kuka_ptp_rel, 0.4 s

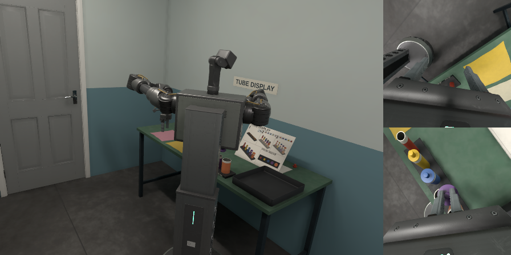R joints 96 1 -119 135 -69 -41 12, 391 -50 970, 38 21 -90, 48 -88 0, 14. L joints 111 59 -119 120 -75 4 59, 431 400 1031, 0 0 -100, 100 1 0, 88. Torso joints 825. Base. Camera -1347 -240 1636, 93 23 -30, 26 -96 7

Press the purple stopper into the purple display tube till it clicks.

R: PTP_REL {A1 -2.18, A2 -4.51, A3 -1.46, A4 -1.50, A5 -1.57, A6 -2.47, A7 3.49}
R: GRIP(8.0)
L: PTP_REL {A1 -0.13, A2 -0.07, A3 -0.06, A4 -0.02, A5 0.12, A6 -0.13, A7 0.04}
SET_torso({t1 1.1})
